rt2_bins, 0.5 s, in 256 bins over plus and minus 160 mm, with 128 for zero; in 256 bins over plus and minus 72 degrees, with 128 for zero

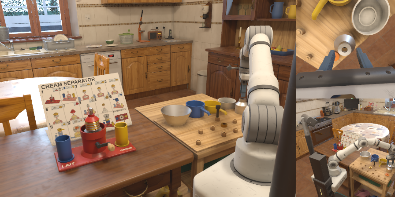R 466 -560 129, 0 0 -100, 63 -78 0, 53. Base. Camera -256 676 582, 75 -57 -33, -61 -79 -3

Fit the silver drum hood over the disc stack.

0 124 128 102 128 129 128 132 128 128 128
